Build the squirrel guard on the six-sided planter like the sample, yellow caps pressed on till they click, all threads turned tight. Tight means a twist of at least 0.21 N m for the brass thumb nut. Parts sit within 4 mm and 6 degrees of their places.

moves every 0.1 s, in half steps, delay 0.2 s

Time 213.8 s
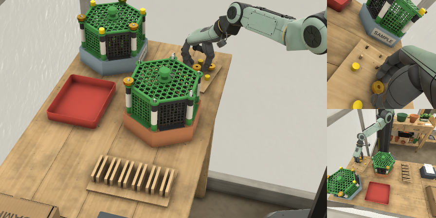C542 R538751588500600500415500553037t519528649i531584650m508585650r487548579e608664507

hold
Rt500503500i500496500m500496500
Rt500505500i500495500m500494500
Ri500495500m500494500
Rt500504500i500495500m500494500
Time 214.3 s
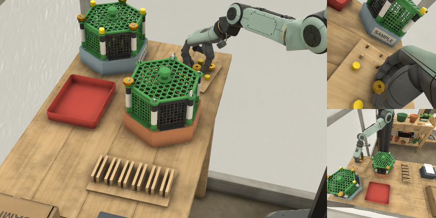C542 R538752588500600500415500553034t520529649i531582650m508582650r487548579e608663507

Rt500504500i500495500m500494500
Ri500495500m500494500
Rt500499500i500494500m500499499
Rt500501500i500499500m500498499
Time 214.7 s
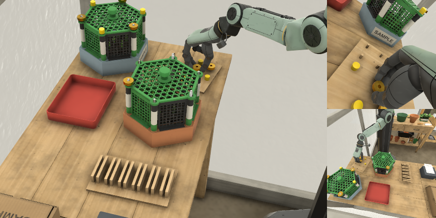C542 R538752588500600500415500553024t520533649i531576650m508576651r487548579e608663507

Rt500507498i500498499m500496498r500500499
Rt501513497i499497498m500494498r500500497
R502486500500496498500t501511497r500500496
R500462498500490498500
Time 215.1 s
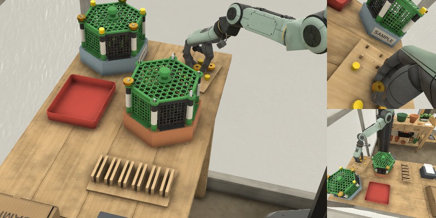C542 R538752588500600500415500553022t520533649i531574650m508575650r487548579e608663507

R497436494500476500500m499494498r500500497
R494414489498460500500r500500497
R489402482498450500500t501511498i499495499m499493498r500500497
R484402474498446500500t501512497r500501497
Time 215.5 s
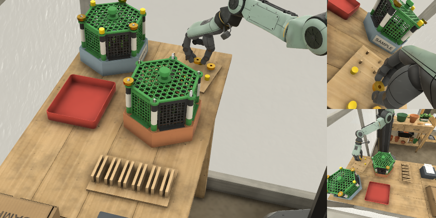C542 R538741587500600500409500541021t520534648i531574650m508575650r487548574e609664506

R478406465498446500500t501513497i499494498m500492497r500501497
R473408460498446500500r500501497
R470412452498446498500t500513497r500501497
R467414447498446498500r500501498
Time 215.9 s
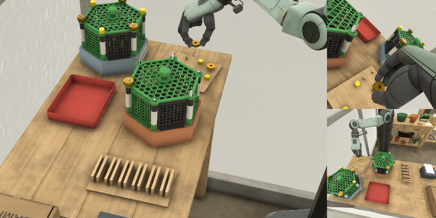C542 R533720580500600501400500502021t520534648i530574650m508574650r487549570e608662510

R464418441498446500500
R462422440498446500500i500495499r500502499
R459430434498446498500
R456438428498446498500
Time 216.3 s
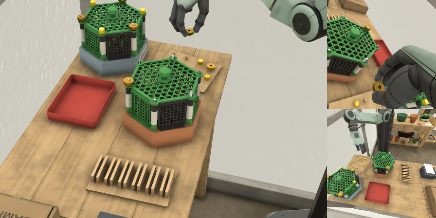C542 R526702568500600501408500461021t520534649i530574649m508574650r487550568e601658514

R456470430498446500500
R462520440498446500500
R475554458498452498500
R489558482498466500500
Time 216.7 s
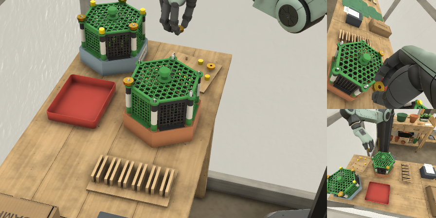C542 R517693553500600501431500427021t520534649i531573650m508574650r487552567e591653516

R497542496498482500500
R500518500
R500502498500498502500
Rt501511497i499496499m500493497
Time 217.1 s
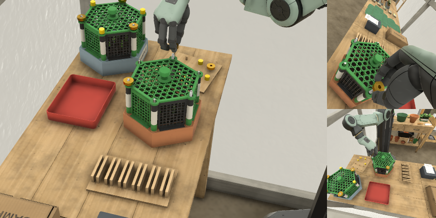C542 R515704550500600500449500414021t520534649i531573650m508574650r487552567e585650517

Rt501509498i499497499m500494498
R500506500
R502518500503502504500
R502522498
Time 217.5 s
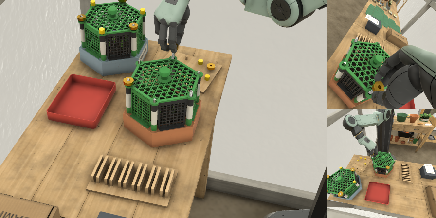C542 R514704549499600500449500414021t520534649i531574650m509575650r487552567e585650517

R502520498502500502500
R500512500
R500506500
hold
